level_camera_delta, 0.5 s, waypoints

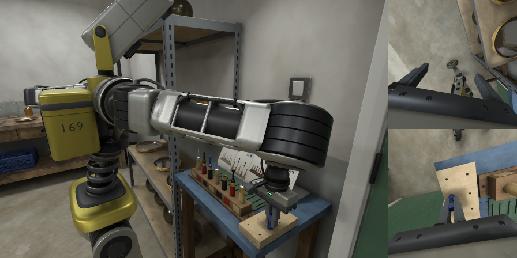R 230 437 490, 0 100 0, -51 0 86, 8. L -454 338 1020, 0 100 0, 100 0 -8, 110. Base. Camera 482, 0 28 96, 100 2 0

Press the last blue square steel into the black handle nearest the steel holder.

R462375564500500500492 B500500500
